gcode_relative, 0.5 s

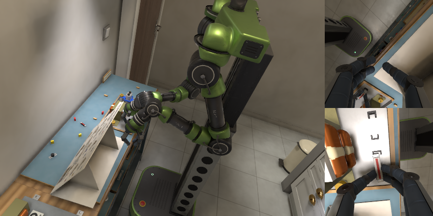R 369 56 52, 2 -5 -100, -100 3 -2, 8, tips 0 -12 145, 12 12 147, -12 14 147. L 290 263 140, 0 -1 -100, 82 57 0, 14, tips 0 16 145, 12 -15 146, -12 -15 147. Base. Camera 132 1035 1021, 6 -78 -62, -95 -24 21

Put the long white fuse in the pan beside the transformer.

T1 G91 G1 X-3.5 Y-3.3 Z-3.3 A-0.4 B0.2 C-0.2 S0.0
T1 M100 (thumb) 0.0 -0.8 1.0
T1 M100 (index) 0.0 -0.1 -1.0
T2 G91 G1 X0.0 Y0.0 Z0.0 A0.0 B0.0 C0.0 S14.4
